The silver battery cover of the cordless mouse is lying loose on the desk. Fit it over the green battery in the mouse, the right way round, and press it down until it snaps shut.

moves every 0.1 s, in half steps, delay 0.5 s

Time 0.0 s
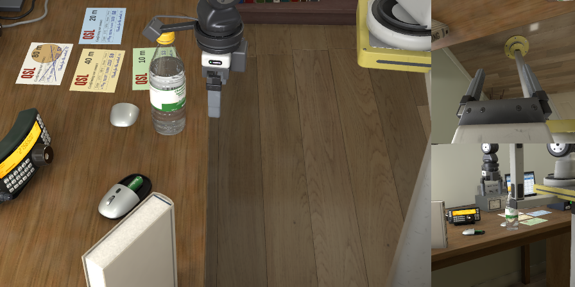C543 R504673460500600500513500599068

hold
R493502502500504500500
R481506506500508500500
R462510512499518497500
R441516517499528496500
R424522521499534496500
R419526524498538495500
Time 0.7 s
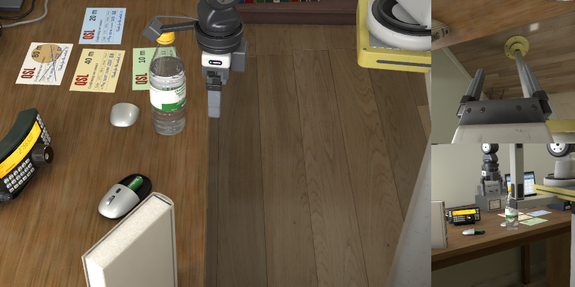C543 R504673460500600500513500599068

R418526526498538495500
R418526528498538495500
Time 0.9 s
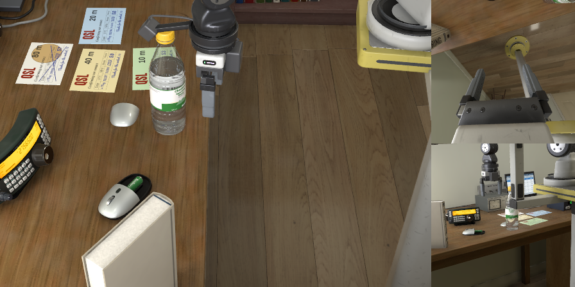C543 R501674460500600500517500599068

R419528530497538497500
R420530533497540497500
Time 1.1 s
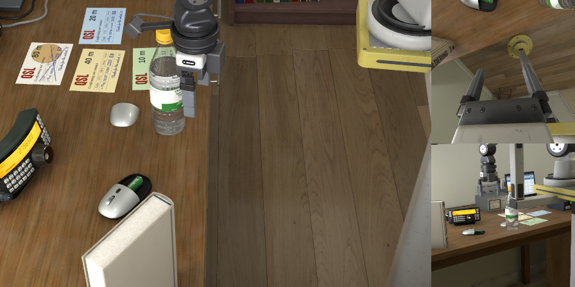C543 R494676462502600499528500596068

R423532536497540497500
R426534539497538497500
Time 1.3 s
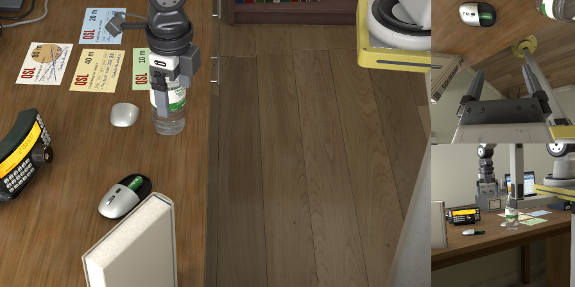C543 R485679465504600498542500591068

R432536546497538497500
R439540552497538497500
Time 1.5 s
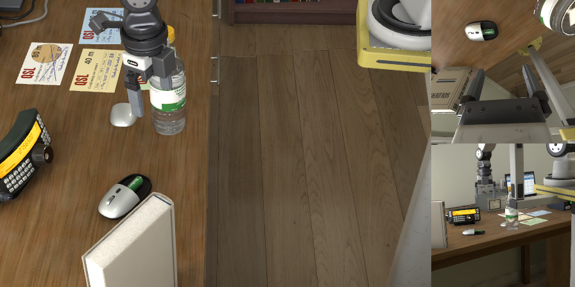C543 R476682468506600496554500584068

R453544560496538499500
R472548566496538499500
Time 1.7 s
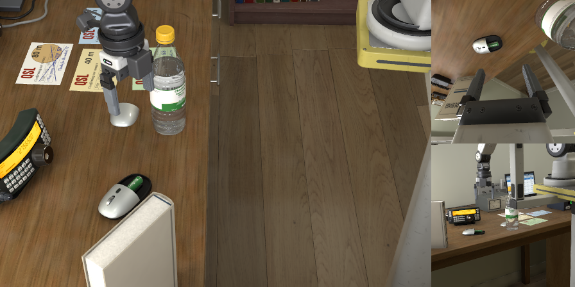C543 R468685472506600494566500575068

R494548570494538498500
R515548571494538498500
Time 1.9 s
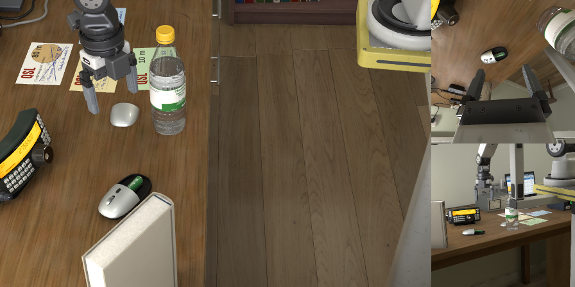C543 R460689476507599492576500565068

R525546571496540501500
R530548570496540501500
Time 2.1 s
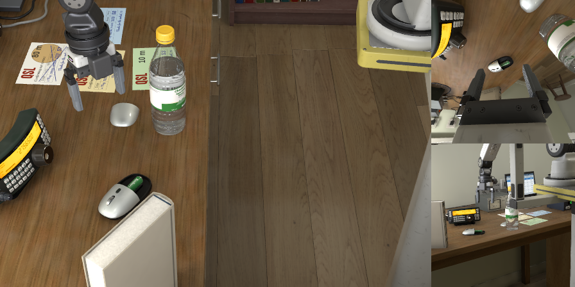C543 R454693482507599490584500554068

R528552563496538499500
R523560553496536499500
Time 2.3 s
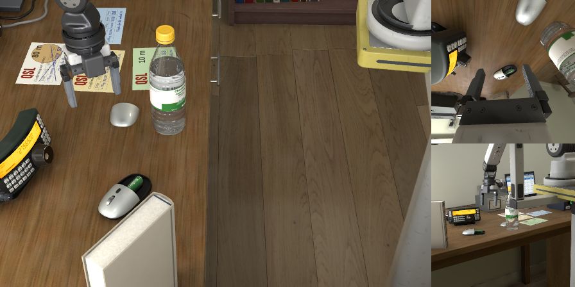C543 R451699489506599487591500541068

R515554535496528501500
R507542515497520501500
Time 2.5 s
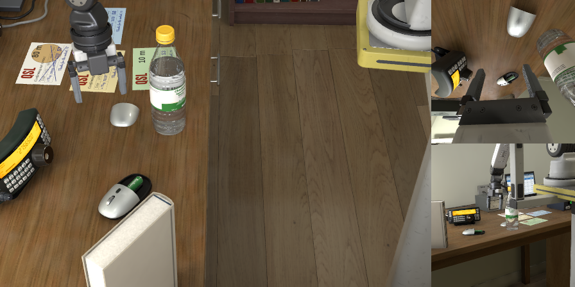C543 R454704497505599484596500527068

R501524504498510499500
R500510500500504500500
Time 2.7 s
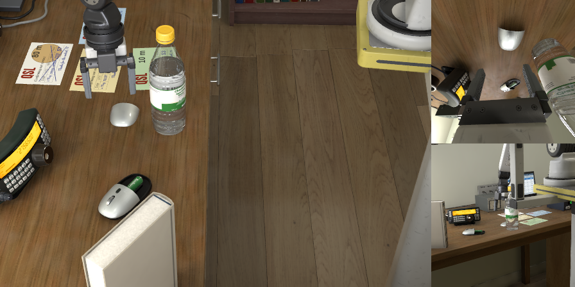C543 R457709504502598482599500513068

hold
hold
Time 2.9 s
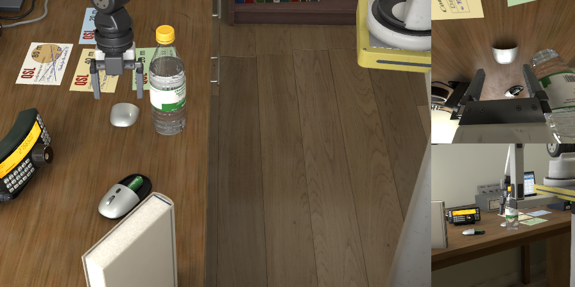C543 R459715509500598480600500500068

hold
R500504500
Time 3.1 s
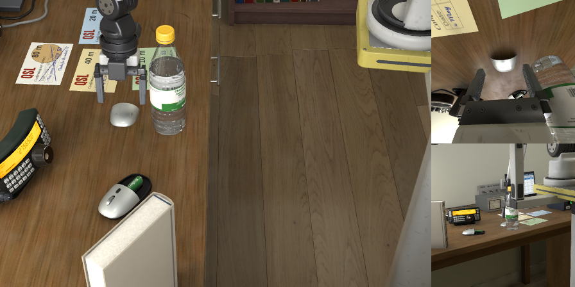C543 R460719510499598479600500494068

R501512498500500500496
R501518496
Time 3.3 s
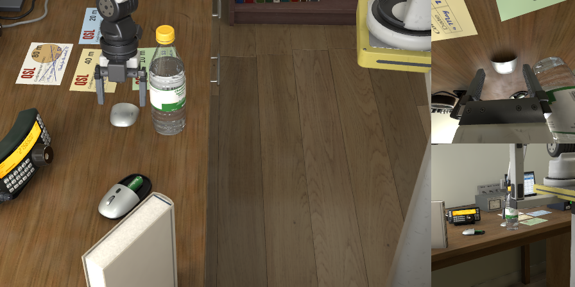C543 R459720510499598479600500493068

R501520496500500500497
R503516497
R503512497
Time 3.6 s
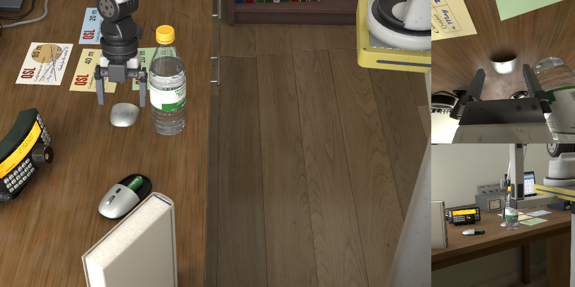C543 R459720510499598480600500493068

R501506498
hold
